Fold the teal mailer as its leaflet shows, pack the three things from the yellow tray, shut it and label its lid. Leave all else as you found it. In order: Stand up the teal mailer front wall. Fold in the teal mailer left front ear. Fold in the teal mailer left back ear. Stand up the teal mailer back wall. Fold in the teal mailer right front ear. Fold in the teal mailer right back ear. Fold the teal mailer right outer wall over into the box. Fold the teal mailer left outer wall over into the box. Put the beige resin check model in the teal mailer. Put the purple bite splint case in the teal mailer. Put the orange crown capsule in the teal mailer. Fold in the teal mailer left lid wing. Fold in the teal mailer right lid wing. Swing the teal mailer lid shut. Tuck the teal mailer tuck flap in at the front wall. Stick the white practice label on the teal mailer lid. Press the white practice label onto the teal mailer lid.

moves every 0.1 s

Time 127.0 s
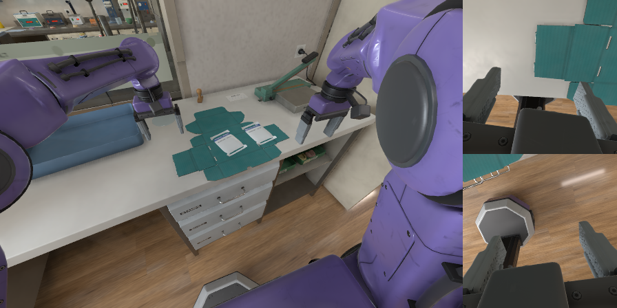C546 R562578345500600500595500532094e532507268 L445584355500600500595500532094e436526272

hold
R500498500 L500498500
R500492500e500492500 L500492500e500492500
R500484500e500483500 L500483500e500483500
R500474500e500475500 L500474500e500475500
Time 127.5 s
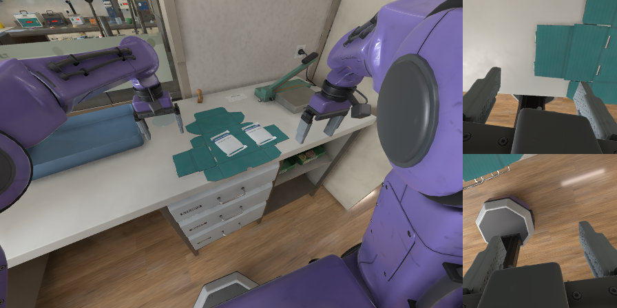C546 R562578345500600500595500532094e532507268 L445583355500600500595500532094e436526272

R500468499e501472499 L500467499e500472500
R500467499e501472498 L500467499e500472500
R500469500e501472499 L500469500e500473500
R500472500e500473500 L500472500e500473500
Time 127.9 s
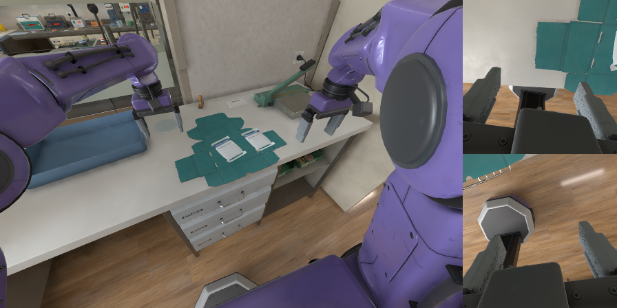C546 R562577345500600500595500532094e532507268 L445582355500600500595500532094e436526272

R500473500e500473500 L500474500e500473500
R500474500e500473500 L500474500e500473500
R500473500e500473500 L500473500e500473500
R500473500e500473500 L500473500e500473500
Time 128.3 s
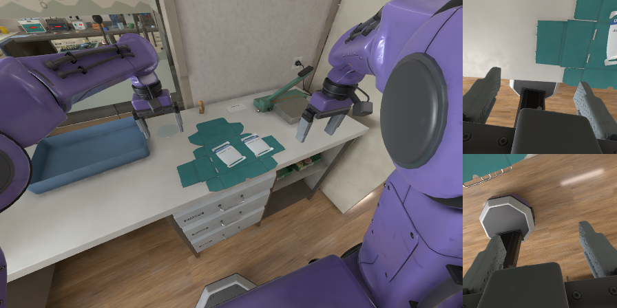C546 R562577345500600500595500532094e532507268 L445582355500600500595500532094e436526272

R500477500e499473501 L500477500e500473500
R500484500e499478502 L500485500e500478500
hold
hold
